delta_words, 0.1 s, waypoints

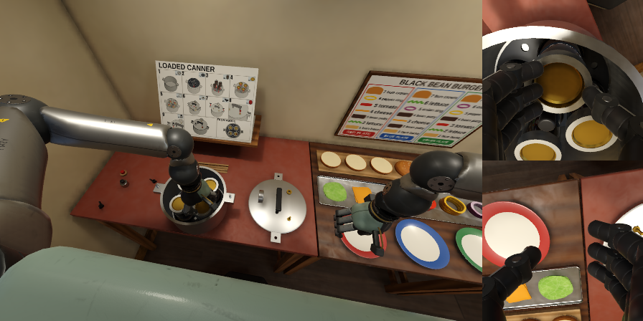R 340 586 174, 0 100 1, -98 -1 22, 45, tips 0 -30 145, 23 32 147, 0 32 147, -23 33 147. L -145 636 275, 1 100 1, -68 1 -73, 38, tips 0 28 145, 23 -27 146, 0 -27 146, -23 -27 146. Base. Camera 1594, 0 80 60, 100 0 0

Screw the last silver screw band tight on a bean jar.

R right 1 close 1t500500500i500500500m500500499r500501500 L left 1 down 7 tipaway 0 open 1t500500500i500500500m500500500r500500500 B500500500
